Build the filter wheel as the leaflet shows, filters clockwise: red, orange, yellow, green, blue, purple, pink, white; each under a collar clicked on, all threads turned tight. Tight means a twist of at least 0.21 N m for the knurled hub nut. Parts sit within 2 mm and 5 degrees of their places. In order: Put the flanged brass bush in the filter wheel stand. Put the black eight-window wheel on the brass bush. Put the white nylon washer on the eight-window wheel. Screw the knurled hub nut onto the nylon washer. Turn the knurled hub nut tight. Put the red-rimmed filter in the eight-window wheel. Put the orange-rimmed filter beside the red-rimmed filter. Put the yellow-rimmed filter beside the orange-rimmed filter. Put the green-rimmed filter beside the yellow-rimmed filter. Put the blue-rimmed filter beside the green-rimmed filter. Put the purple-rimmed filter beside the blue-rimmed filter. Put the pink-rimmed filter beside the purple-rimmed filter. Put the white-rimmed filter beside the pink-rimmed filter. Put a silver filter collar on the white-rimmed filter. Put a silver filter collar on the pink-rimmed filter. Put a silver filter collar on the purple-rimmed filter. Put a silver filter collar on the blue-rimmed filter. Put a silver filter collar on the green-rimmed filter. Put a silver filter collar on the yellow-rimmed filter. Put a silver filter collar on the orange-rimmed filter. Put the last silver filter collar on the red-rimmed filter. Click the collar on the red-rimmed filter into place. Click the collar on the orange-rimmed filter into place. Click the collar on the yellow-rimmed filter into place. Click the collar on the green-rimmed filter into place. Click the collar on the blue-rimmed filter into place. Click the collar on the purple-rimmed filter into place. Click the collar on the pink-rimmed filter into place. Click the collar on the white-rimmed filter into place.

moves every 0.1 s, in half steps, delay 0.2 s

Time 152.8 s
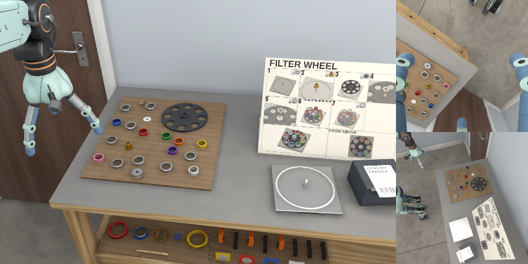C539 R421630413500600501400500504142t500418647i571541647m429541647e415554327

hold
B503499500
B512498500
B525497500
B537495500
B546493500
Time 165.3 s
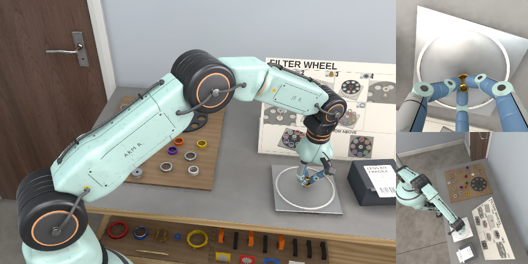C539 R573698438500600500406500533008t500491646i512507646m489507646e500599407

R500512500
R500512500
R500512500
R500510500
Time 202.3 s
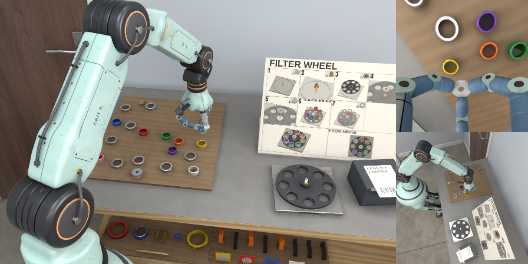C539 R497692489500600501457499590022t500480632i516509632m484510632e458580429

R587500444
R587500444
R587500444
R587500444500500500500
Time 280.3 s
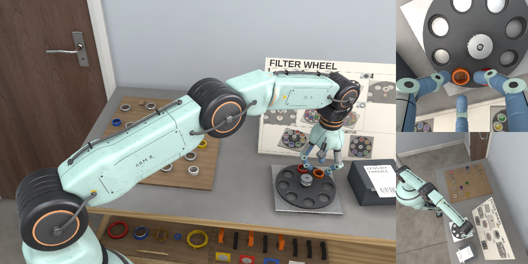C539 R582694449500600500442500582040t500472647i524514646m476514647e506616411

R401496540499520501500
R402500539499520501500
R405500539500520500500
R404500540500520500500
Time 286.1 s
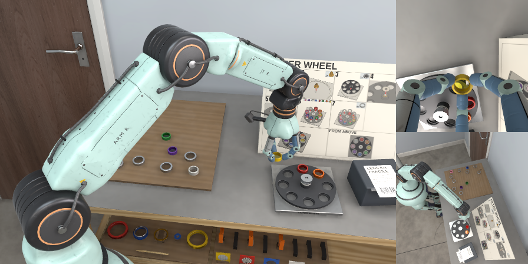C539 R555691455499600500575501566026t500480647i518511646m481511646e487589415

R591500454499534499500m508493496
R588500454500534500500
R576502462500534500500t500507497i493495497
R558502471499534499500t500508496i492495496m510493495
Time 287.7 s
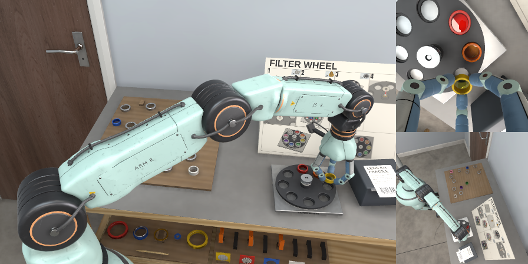C539 R587695438500600500599500517026t500479647i518510646m481511647e508615405

R500514500
hold
hold
hold
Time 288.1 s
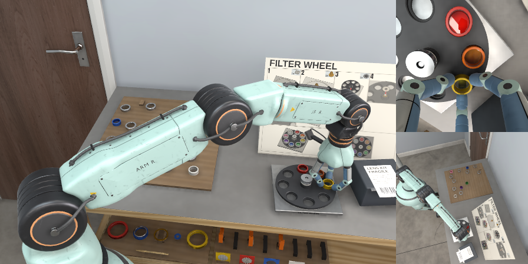C539 R587701438500600500599500517026t500479647i518510646m481511647e509618406

R500500497
hold
hold
hold
Rt500503499i497498499m504497498
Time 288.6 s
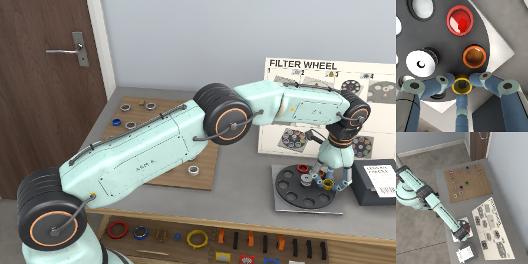C539 R587701438500600500599500517026t500479647i518510646m481511647e509617406

Rt500501500i499500500m501500500
Rt500498500i502501500m498501500
Rt500496500i504502500m496502500
Rt500493500i505503500m495503500
Rm496502500
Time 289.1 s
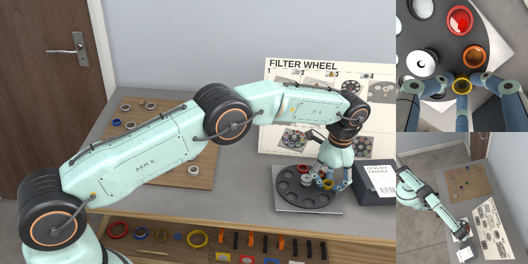C539 R587701438500600500599500517030t500478647i519511647m480512647e509617406

Rt500497500m498501500
hold
R500492500
R500476500
R494462503
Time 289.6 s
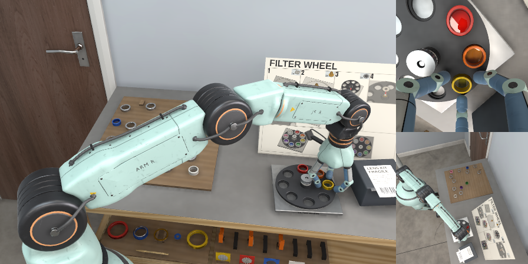C539 R587701438500600500599500517040t500472647i524514647m476514647e509617406

R486456505
R464462517500492500500
R435478530501478501500
R415492541500466500500
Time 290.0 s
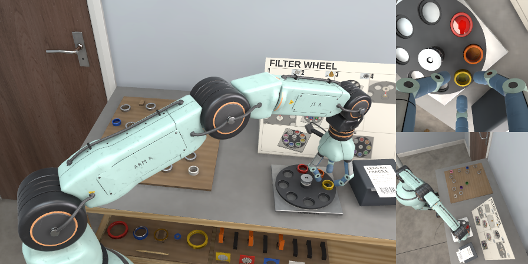C539 R586694438500600500599500517040t500472647i524514647m476514647e507612406

R409498543499464501500
R408498542499464501500
R409500541501464501500
R411500542501464501500
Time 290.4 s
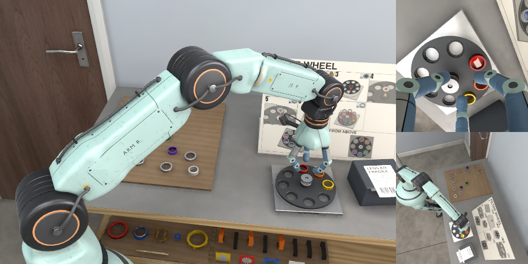C539 R570691446501600500593500538040t500472647i524514647m476514647e497597410

R412498544499464501500
R412498544499464501500
R409500543500462503500
R411500542501462501500
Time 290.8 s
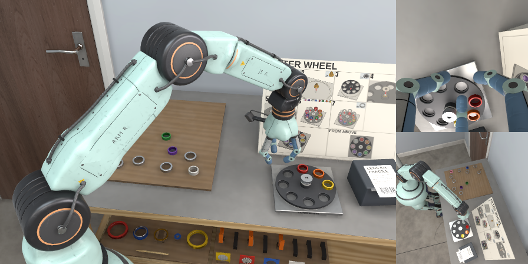C539 R550691456501600500579500561040t500472647i524514647m476514647e485587415

R412500541500464500500
R412500541499466501500
R411500542500464503500
R411498542501464501500
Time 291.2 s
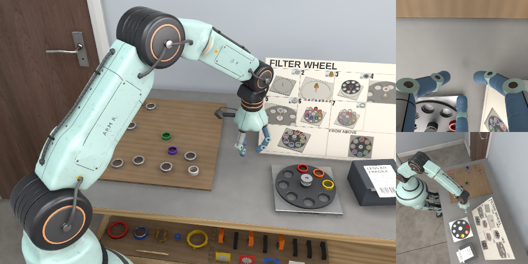C539 R531691465501600500559500581040t500472647i524514647m476514647e474580419

R411500542500464500500
R412500541500464500500
R412500544501464501500
R412498544500464503500
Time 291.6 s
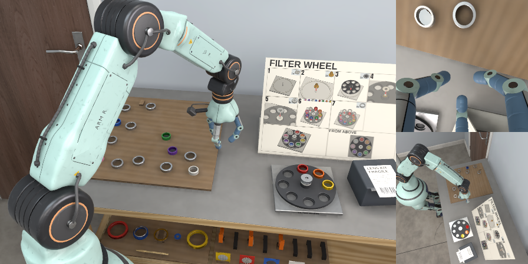C539 R511691475501600500534500594040t500472647i524514647m476514647e464577422

R411500542499464501500
R412502541500464500500
R412504541501464501500
R418506541501464501500
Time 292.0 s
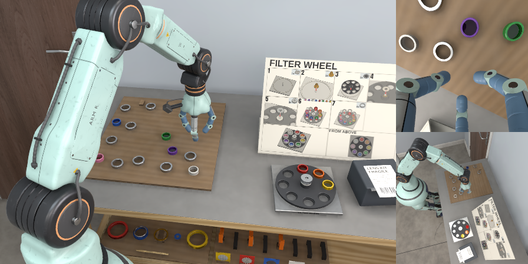C539 R491691485500600500507500600040t500472647i524514647m476514647e455575426

R427508536501464501500
R441510528500464503500
R458510520499464501500
R478506512500472500500
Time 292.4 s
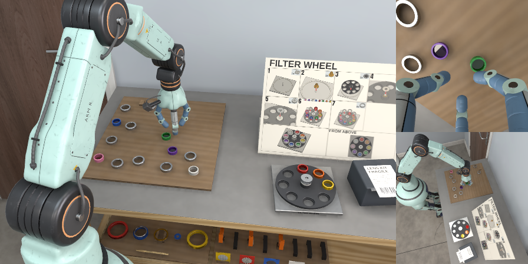C539 R473692493500600500480500598040t500472647i524514647m476514647e448576429

R491502505501486501500
hold
R501500499500500500500
hold
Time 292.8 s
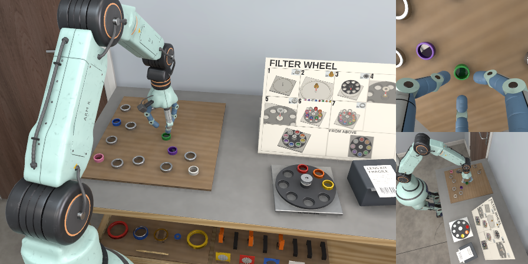C539 R467693497500600500461500592040t500472647i524514647m476514647e445577431

hold
R500524500
R501548499
R501548501
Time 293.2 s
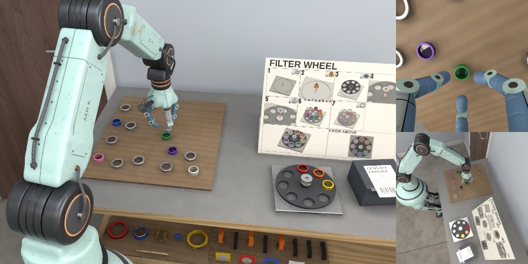C539 R468694496500600500461500592040t500472647i524514647m476514647e445577431

R500536500
R499518499
R500506500
hold
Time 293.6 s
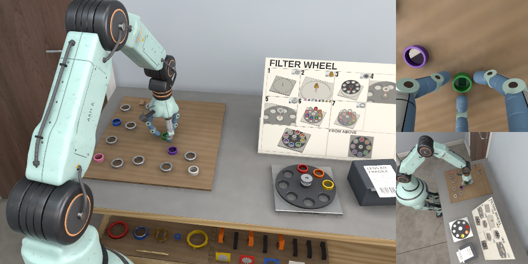C539 R468703496500600500461500592040t500472647i524514647m476514647e447581435

hold
Rt500506500i496497500m505497500
hold
Rt500506500i496497500m505497500
Rt500506500i495497500m505497500
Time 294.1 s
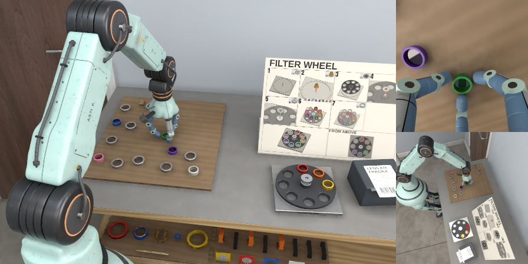C539 R468703496500600500461500592035t500475647i522513647m477513647e447582436

Rt500506500i495498500m505497500
Rt500502499i498499499m503499499
Rt500505497i494496496m507496496
Rt500508496i490494495m511494494
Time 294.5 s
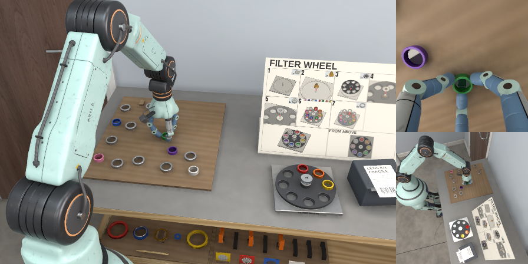C539 R468703496500600500461500592028t500479648i520511648m481511648e447582436

Rt500509496i488493494m512493494
hold
R500498500
R500488500
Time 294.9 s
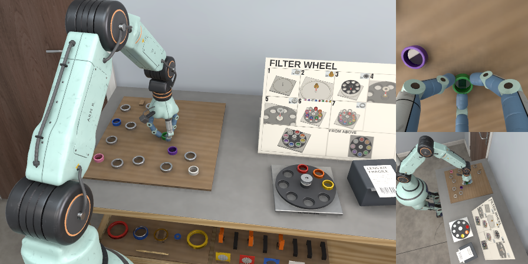C539 R468703496500600500461500592026t500480647i519511646m482511646e447582436

R501476499
R504460496
R513448491500498500500
R545452475500494500500
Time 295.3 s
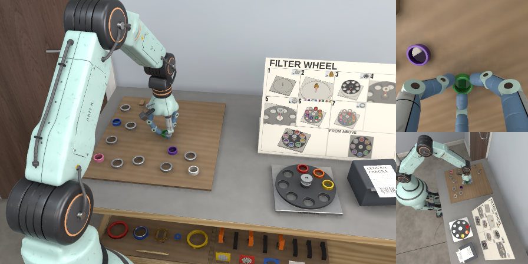C539 R468700496500600500461500592026t500480647i519511646m482511646e446580434

R574468456500488500500
R590484447500484500500
R594494445500484500500
R592500447499484501500
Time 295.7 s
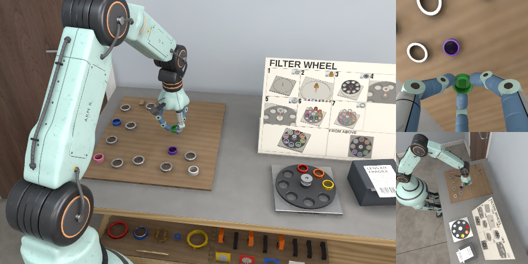C539 R479691489500600501455499589026t500480647i519511646m482510646e449575428

R592502447499484499500
R594502445499484499500
R594500445500484500500
R594500445500484500500
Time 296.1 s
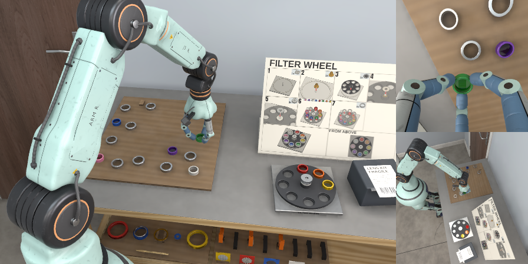C539 R500691477500600500444500583026t500480647i519511646m482510646e458574423

R594500443499484499500
R594500443499484499500
R592500447500484497500
R592500447501484499500
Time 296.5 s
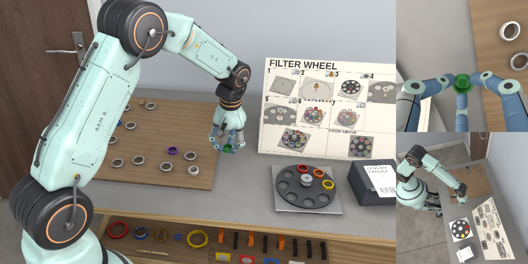C539 R520691464499600500434499575026t500480647i519511646m482510646e468575418

R594500445500484500500
R595500444499486499500
R592500447499486499500
R594500445499484499500
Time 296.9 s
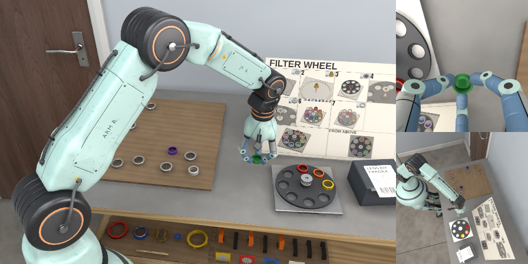C539 R541691452499600500426499567026t500480647i519511646m482510646e478579414

R593502444501484499500
R595502444501484499500
R592500447499484499500
R585500451499484499500
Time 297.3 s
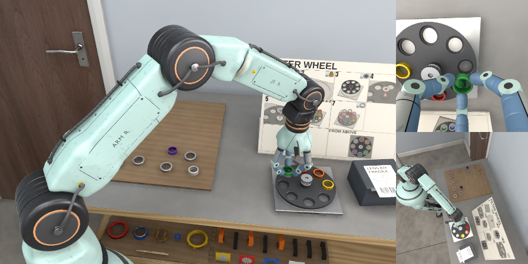C539 R561691439499600501418499558026t500480647i519511646m482510646e490586408

R577500453501484499500
R556502467501484499500
R533500480499486499500
R514500492499492499500
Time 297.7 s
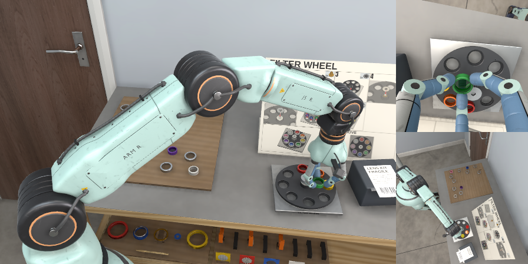C539 R579691429499600501412499547026t500480647i519511646m482510646e501597402

hold
R500500500i488495495m511494495
hold
R500502500
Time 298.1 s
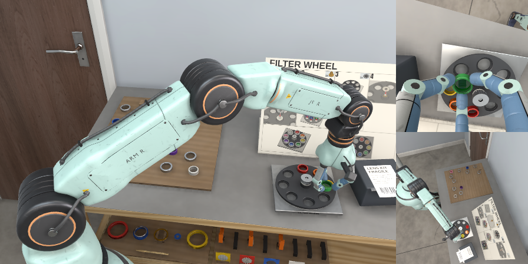C539 R582691427500600500409500542026t500480647i519511646m482510646e504601401

R503512500
R504526499
R503538500
R500542500
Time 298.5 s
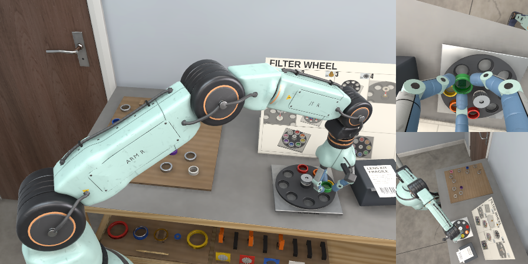C539 R582693427500600500409500542026t500480646i519511646m482510647e504601401

R500532500
R500520500
R500508500
R500502500
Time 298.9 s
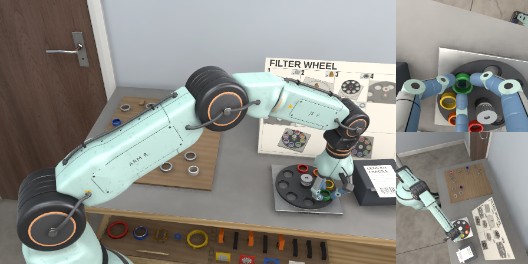C539 R583700427500600500409500542026t500480646i519511646m482510647e506605401

Ri489493495
hold
Rt500506497i492495496m509496496
Rt500502499i497499499m503499499
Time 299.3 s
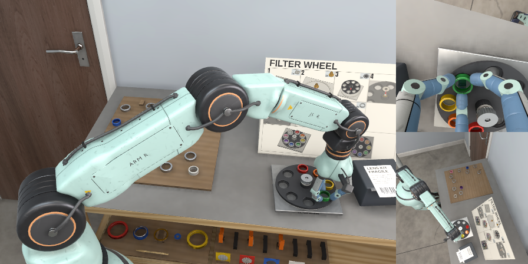C539 R583701427500600500409500542026t500480646i519511646m482510646e506605402

Rt500499500i501501500m499500500
Rt500497500i502502500m497501500
Rt500495500i504503500m495502500
Rt500493500i505503500m495503500
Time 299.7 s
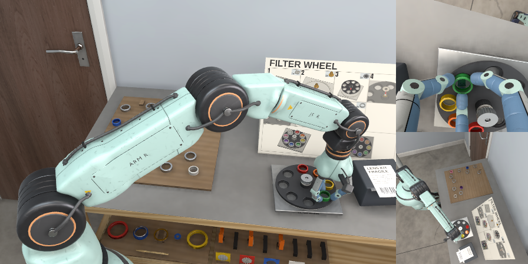C539 R583701427500600500409500542029t500479647i520512647m481511647e506605402

Rt500495500i503502500
Ri501500500
R500498500
R500484500m499501500
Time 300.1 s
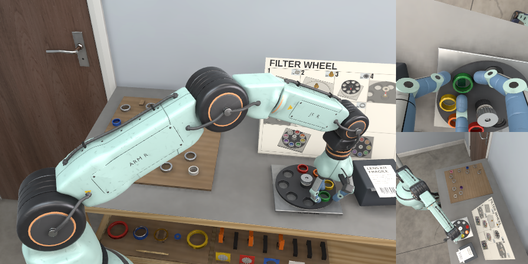C539 R583701427500600500409500542040t500472647i524514646m476513647e506605402

R499466501
R487456507m501500500
R473458515m501500500
R444470531500502500500
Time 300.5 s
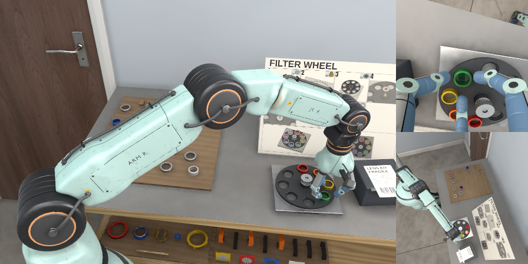C539 R582696427500600500409500542041t500472646i524514646m475514647e505603401

R416486545500504500500
R403496552500506500500
R403498552500506500500
R406500552499506501500
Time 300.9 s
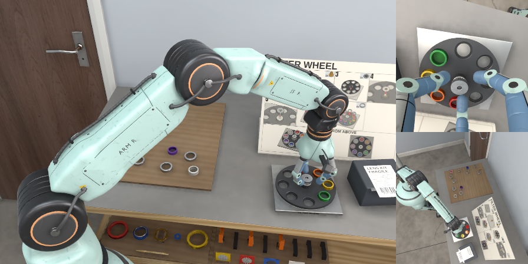C539 R568691435501600500410500544040t500472646i524514646m476514647e497592404

R405500553500506503500
R403500552500504503500
R403500552500506500500
R403500552500506500500
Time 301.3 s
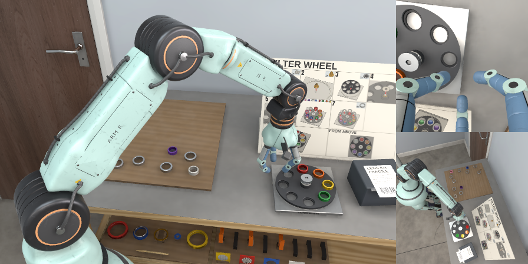C539 R548691447500600500412500548040t500472646i524514646m476514647e484582410

R403500552500506503500
R406500552500506503500
R406500552501506501500
R405500550501504501500
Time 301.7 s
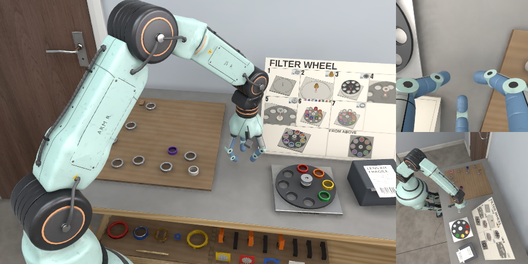C539 R526691458500600500415500552040t500472646i524514646m476514647e473576415

R403500552500504500500
R406498552499506501500
R405500553500506503500
R405500553501506501500
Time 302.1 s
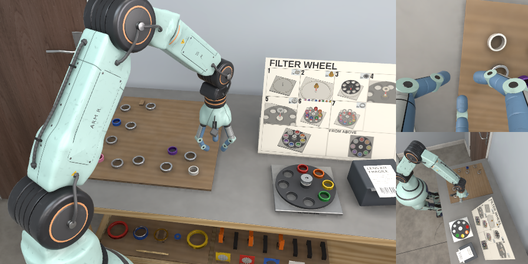C539 R505691470501600500417501555040t500472646i524514646m476514647e462573419

R403500552500506500500
R405500550500506500500
R405500553501504501500
R406500552501504501500
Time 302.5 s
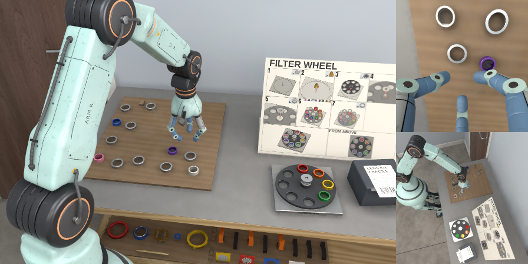C539 R484691482501600500420501559040t500472646i524514646m476514647e453572423

R406500552501506501500
R405500553501506501500
R403500552500506503500
R405500553500506500500
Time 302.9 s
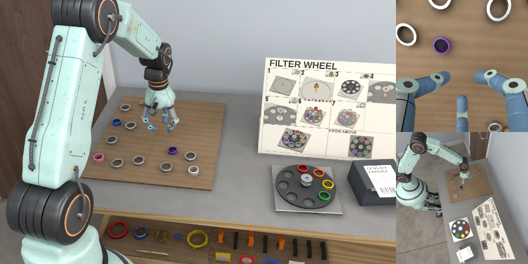C539 R464690494501600500422500563040t500472646i524514646m476514647e444573428

R405500553500506500500
R405502553501506501500
R406504552501504501500
R415508546501504501500
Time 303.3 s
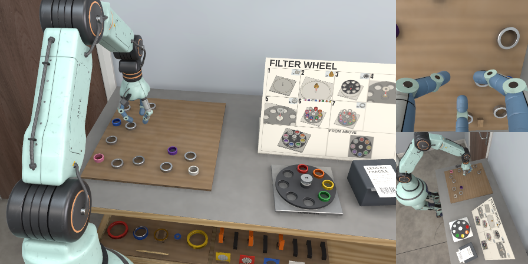C539 R443691505501600499425501566040t500472646i524514646m476514647e435577434

R424512541501506501500
R445510529501506501500
R465508519501506501500
R486504508
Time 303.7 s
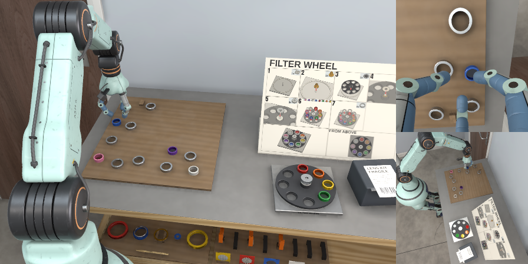C539 R425692515500600500428500569040t500472646i524514646m476514647e427584440

R497502503500500500500
hold
hold
R501524499
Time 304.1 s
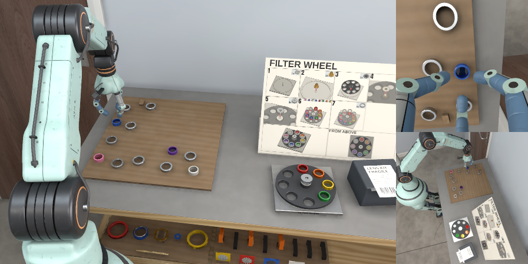C539 R422693517500600500429500571040t500472646i524514646m476514647e425586442

R501548499
R500550500
R500536500
R500518500
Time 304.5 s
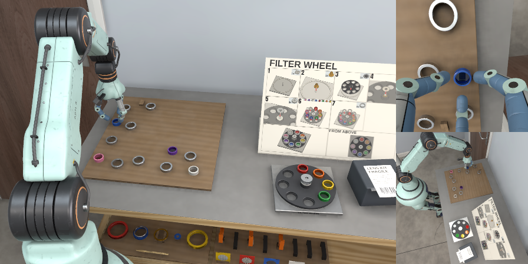C539 R422700517500600500429500571040t500472646i524514646m476514647e425589444

hold
hold
Rt500505500i496498500m504497500
hold
Rt500505500i496498500m504497500
